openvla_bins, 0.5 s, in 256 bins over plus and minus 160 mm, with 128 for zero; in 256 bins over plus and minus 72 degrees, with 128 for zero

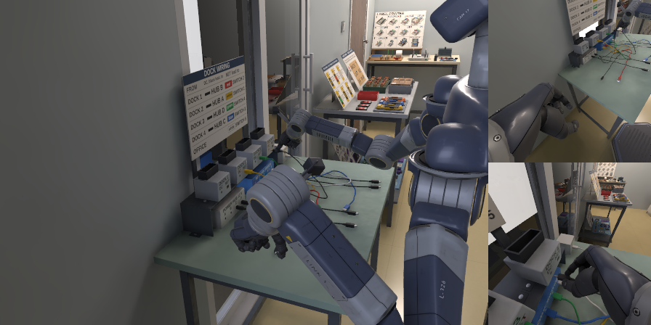R 141 -56 1630, -47 69 55, 43 -36 83, 1, tips 14 34 124, 16 56 126, 6 45 62, -10 44 56, -22 42 51. L 54 162 757, 34 75 57, 64 26 -72, 14, tips 15 -26 124, 16 -68 126, 6 -43 74, -10 -41 66, -21 -39 59. Base. Camera 714, -6 -92 -38

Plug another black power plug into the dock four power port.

121 126 131 128 136 130 0 128 128 128 128 128 128 128 128 128 128 128 128 128 128 128 128 128 128 128 128 128 38 128 128 128 128 128 128 128 128 128 128 128 128 128 128 128 128 128 128
